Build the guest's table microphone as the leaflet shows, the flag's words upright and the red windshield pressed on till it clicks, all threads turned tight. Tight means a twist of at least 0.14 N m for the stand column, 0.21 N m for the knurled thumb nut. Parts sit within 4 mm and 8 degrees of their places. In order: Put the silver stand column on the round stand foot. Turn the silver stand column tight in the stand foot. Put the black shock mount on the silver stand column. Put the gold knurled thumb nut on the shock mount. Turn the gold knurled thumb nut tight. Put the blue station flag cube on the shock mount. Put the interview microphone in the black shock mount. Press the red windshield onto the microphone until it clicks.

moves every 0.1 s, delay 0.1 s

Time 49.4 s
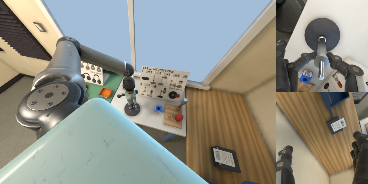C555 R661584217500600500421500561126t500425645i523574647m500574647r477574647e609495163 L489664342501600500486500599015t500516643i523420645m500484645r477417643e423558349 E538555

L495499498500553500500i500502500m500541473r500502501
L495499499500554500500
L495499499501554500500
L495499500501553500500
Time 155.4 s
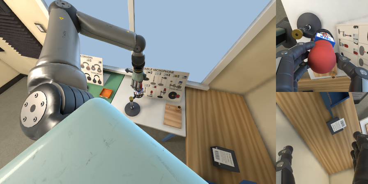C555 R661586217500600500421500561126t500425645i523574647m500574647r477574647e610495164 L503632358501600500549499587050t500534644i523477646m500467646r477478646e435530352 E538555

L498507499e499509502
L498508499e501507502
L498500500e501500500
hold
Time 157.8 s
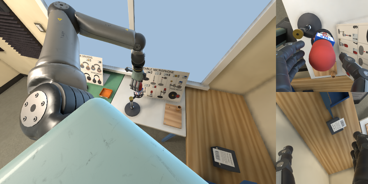C555 R661585217500600500421500561126t500425645i523574647m500574647r477574647e610495163 L503629357501600500549500587079t500549645i523453647m500452647r477453647e434531351 E538555

L503466490t500509500i500490500m500491500r500490500
L511472473i500494500m500495500r500494500
L518481458e520483501
L521487452t500502500e527483502
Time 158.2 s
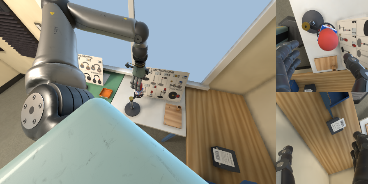C555 R661585217500600500421500561126t500425645i523574647m500574647r477574647e610495163 L507616349502600500549499587098t500558645i523443647m500442647r477443647e434526350 E538555

L521490452e531486502
L518493457e531488501
L514495464
L510497473
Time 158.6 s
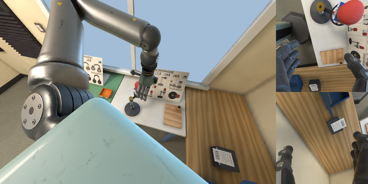C555 R661586217499600500421500561126t500425645i523574647m500574647r477574647e610495164 L515613330501600500549499587099t500559645i523443647m500442647r477442647e446519351 E538555

L506498482
L502499491
hold
hold
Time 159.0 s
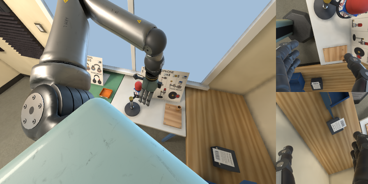C555 R661586217500600500421500561126t500425645i523574647m500574647r477574647e610495164 L518612323501600500549499587100t500559645i523443647m500442647r477442647e453517351 E538555

hold
hold
hold
hold
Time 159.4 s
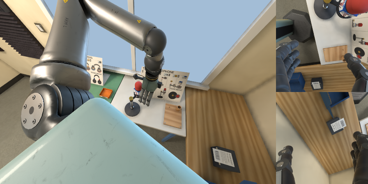C555 R661586217500600500421500561126t500425645i523574647m500574647r477574647e610495164 L518612323502600500549499587100t500559645i523443647m500442647r477442647e453517351 E538555

hold
hold
hold
hold
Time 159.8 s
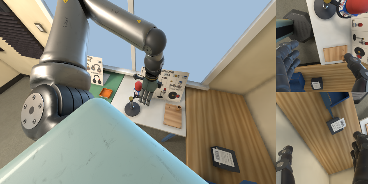C555 R661586217500600500421500561126t500425645i523574647m500574647r477574647e610495164 L518612323502600500549499587100t500559645i523443647m500442647r477442647e453517351 E538555

hold
hold
hold
hold
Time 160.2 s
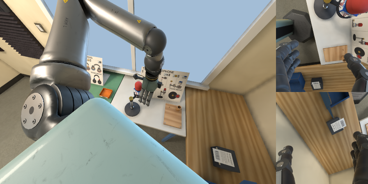C555 R661586217500600500421500561126t500425645i523574647m500574647r477574647e610495164 L518612323502600500549499587100t500559645i523443647m500442647r477442647e453517351 E538555

done
